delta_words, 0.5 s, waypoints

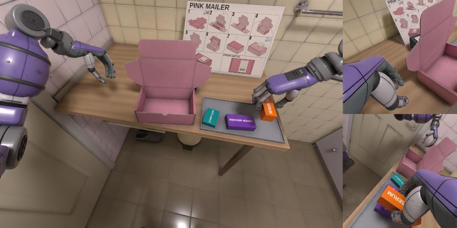R 314 353 300, 0 100 0, -99 0 13, 30, tips 16 26 124, 21 71 125, 4 71 125, -12 70 121. L -232 325 417, 26 94 -24, -48 -9 -88, 24, tips 15 -28 124, 21 -66 125, 4 -67 125, -13 -67 121. Base. Head 7 53. Camera 1285, 0 79 61, 100 0 0

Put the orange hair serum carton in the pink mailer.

R left 118 up 1 away 28 ccw 2 close 15t500511497i500494499m500497499r500499500 L right 0 tipaway 0 open 1t500500500i501500500m500501500r500500500 B500500500
